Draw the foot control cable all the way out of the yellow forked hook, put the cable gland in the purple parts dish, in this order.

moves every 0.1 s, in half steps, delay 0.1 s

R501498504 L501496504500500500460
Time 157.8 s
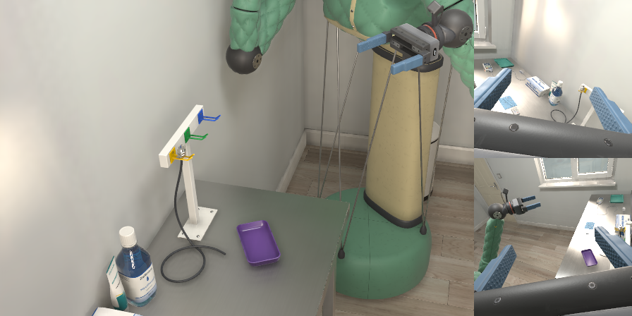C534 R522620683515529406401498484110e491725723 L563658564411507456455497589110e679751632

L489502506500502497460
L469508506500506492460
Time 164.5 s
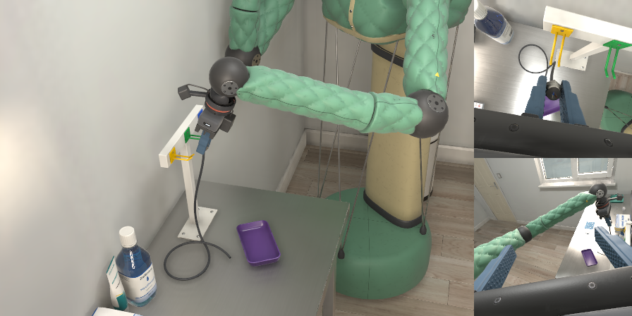C534 R522620683515529406401498484110e491724722 L464712567464592513534500594019e600703583

L534496494
L518496495
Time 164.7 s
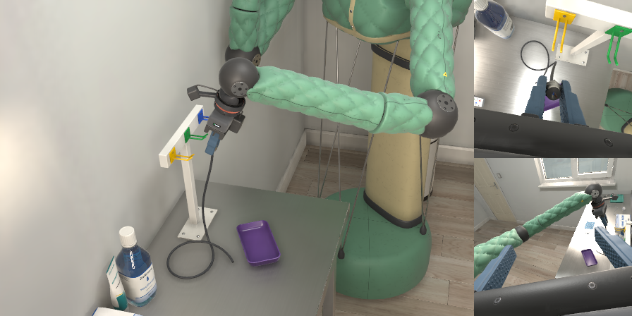C534 R522620683515529406401498484110e491724722 L469712565464592513534500594019e605703582

hold
hold
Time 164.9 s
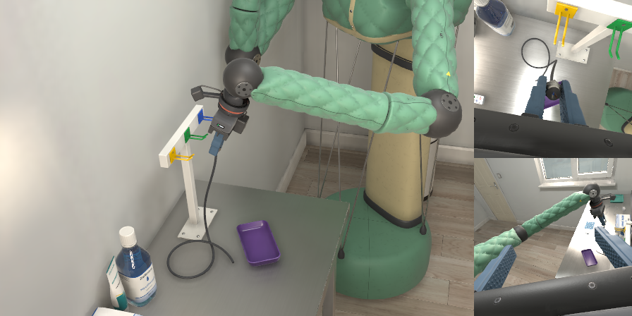C534 R522620683515529406401498484110e491724722 L470712565464592513534500594019e607703581

hold
hold
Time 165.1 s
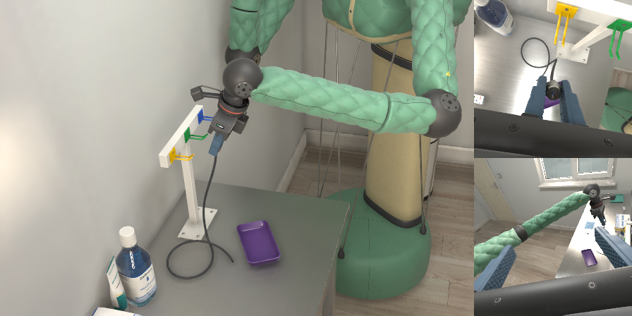C534 R522620683515529406401498484110e491724722 L470712565464592513534500594019e607703581

L509512508500502503500
L516532512500504503500
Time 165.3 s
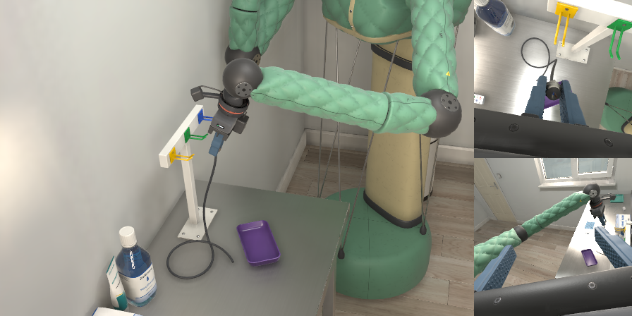C534 R522620683515529406401498484110e491724722 L471712565464592513534500594019e607703581

L524556515500508503500
L529570516501510504500e529538514
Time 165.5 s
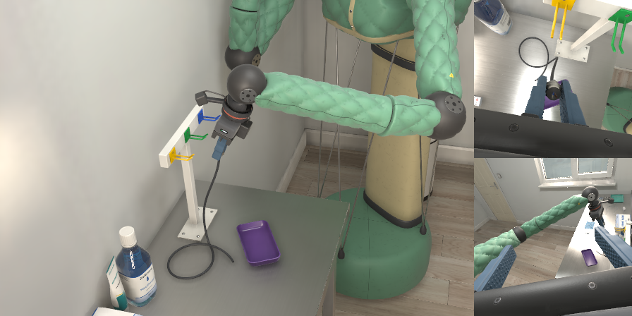C534 R522620683515529406401498484110e491724722 L472717566463592514536500593019e610705582

L529580519503510506500
L526586522504512507500
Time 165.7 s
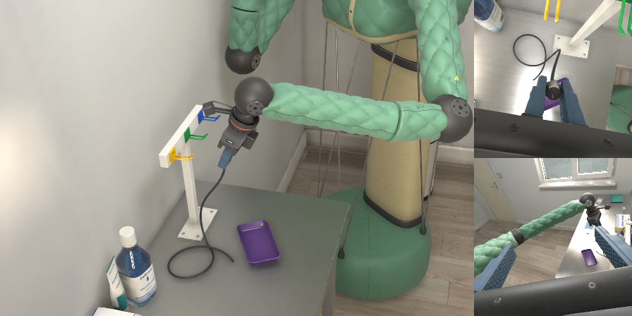C534 R522620683515529406401498484110e490724722 L476726568462591516539500592019e615708583

L522586521504510510500
L517588519506508511500
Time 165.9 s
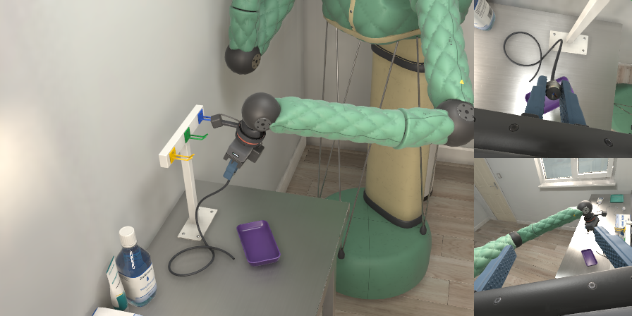C534 R522620683515529406401498484110e490724722 L478736570460590520544500590019e620712584

L513588518507506515500
L509590517510506518500
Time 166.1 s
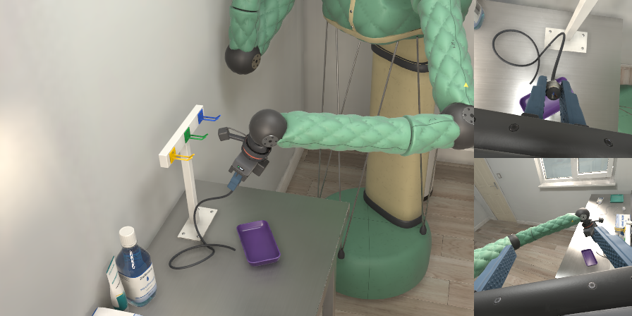C534 R522620683515529406401498484110e490724722 L480746572457587523546500589019e624716586

L506588517512506520500e516558538
L503588517510504521500e512562542
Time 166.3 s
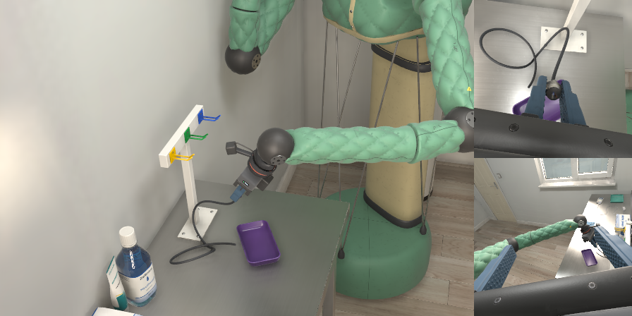C534 R522620683515529406401498484110e490724722 L481756573451583528548499588019e629721589

L503582517510504521500
L502570516509504517500
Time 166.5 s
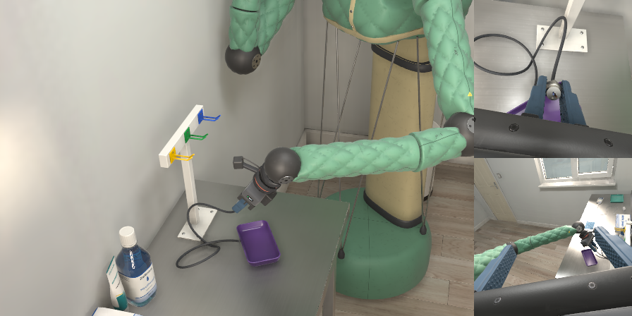C534 R522620683515529406401498484110e490724722 L481766575445577532550499587019e631727594

L502554513507502513500
L502536510504502510500
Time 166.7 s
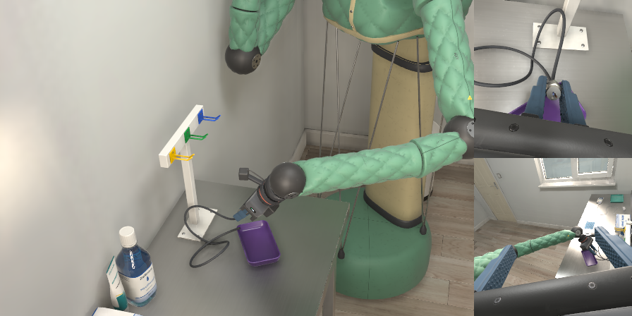C534 R522620683515529406401498484110e490724722 L481774576441573535551500586019e633732597

L501514504
L501502504500500500500
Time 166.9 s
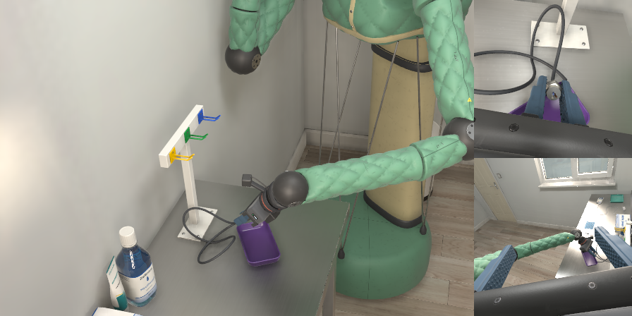C534 R522620683515529406401498484110e490724722 L481777576439570537552500586019e634735599

hold
hold
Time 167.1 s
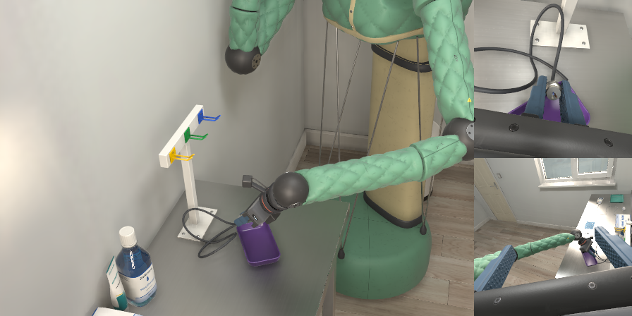C534 R522620683515529406401498484110e490724722 L481777576439570537552500586019e634735600

hold
hold
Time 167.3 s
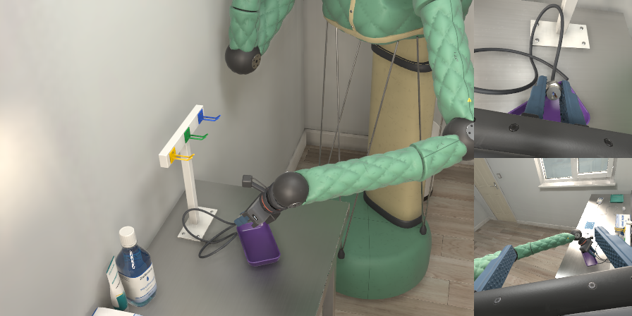C534 R522620683515529406401498484110e490724722 L481777576439570537552500586019e634735600

hold
L506502497503506503500
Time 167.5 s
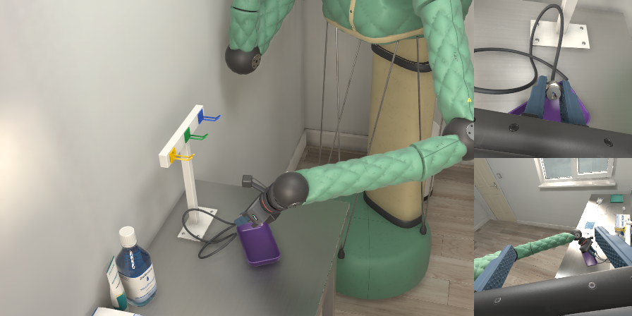C534 R522620683515529406401498484110e490724722 L481777576439570537552500586019e634735600

L513508490506514506500
L521516484506524508500
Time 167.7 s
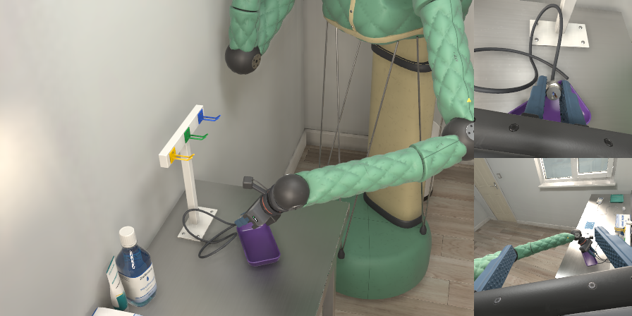C534 R522620683515529406401498484110e490724722 L482778576439569540554499584019e634735600

L524520478509528511500
L525520477510530513500
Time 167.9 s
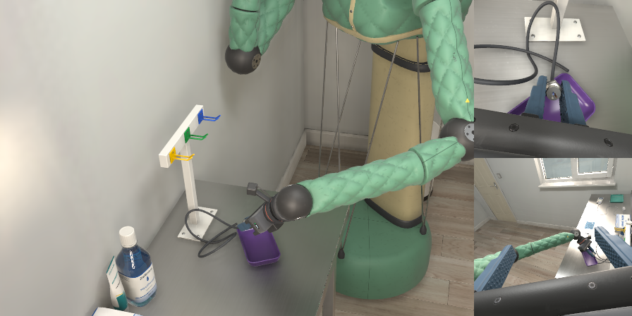C534 R522620683515529406401498484110e490724722 L484780573441566548563499578019e632736600

L525518480509528511500
L522522483506522508500
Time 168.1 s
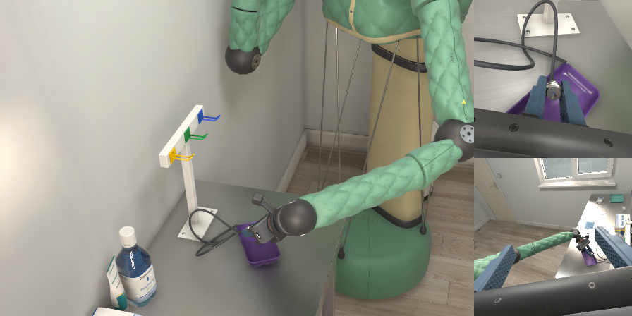C534 R522620683515529406401498484110e490724722 L487783571444560557571500571019e629737601

L517524488503512503500
L511524491501506501500
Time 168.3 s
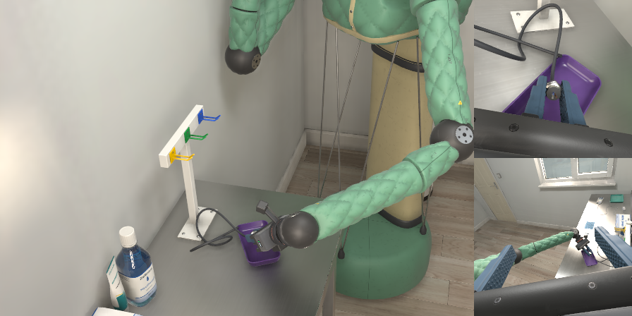C534 R522620683515529406401498484110e490724722 L489786569446558562576500565019e626737601

L508522494
L504512499
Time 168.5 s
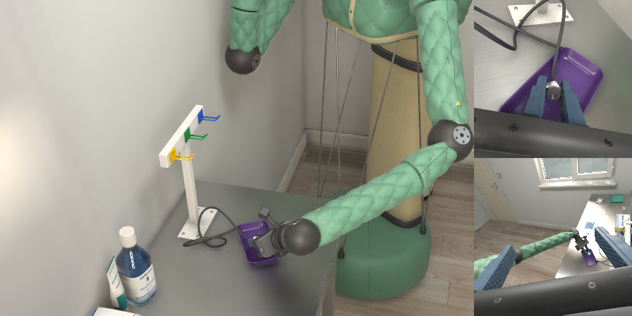C534 R522620683515529406401498484110e490724722 L490789567447557563577500564019e625737601

L501502501
hold
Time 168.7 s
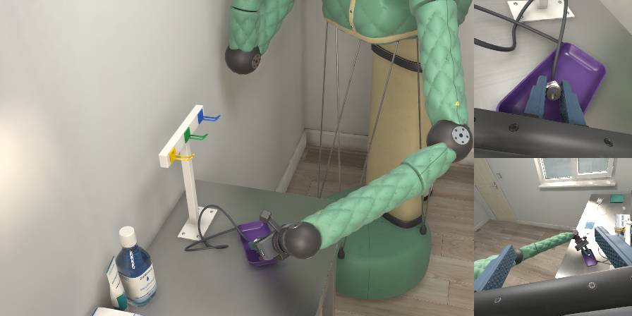C534 R522620683515529406401498484110e490724722 L490790567447557563577500564019e625738601

hold
hold
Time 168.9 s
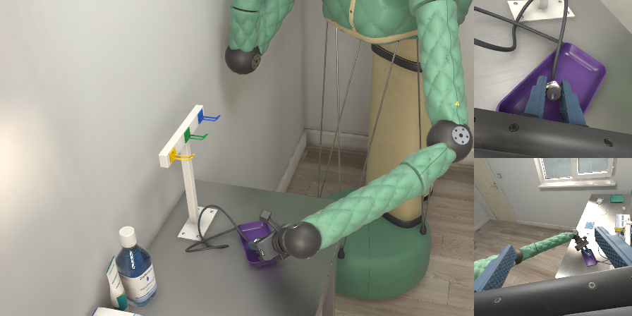C534 R522620683515529406401498484110e490724722 L490790567447557563577500564019e624738601

hold
L500496503499500499517
hold
